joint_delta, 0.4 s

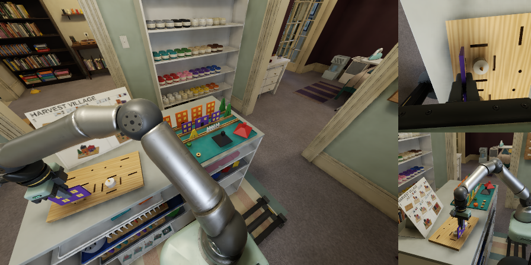R joints -17 42 53 83 -34 72 -13, 417 436 98, 0 0 -100, 100 -8 0, 5. Torso joints 484. Base. Head -29 44. Camera 4 109 600, 63 -36 -69, -49 -87 0

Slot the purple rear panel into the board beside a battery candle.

R501503497507497491501495 B500500500
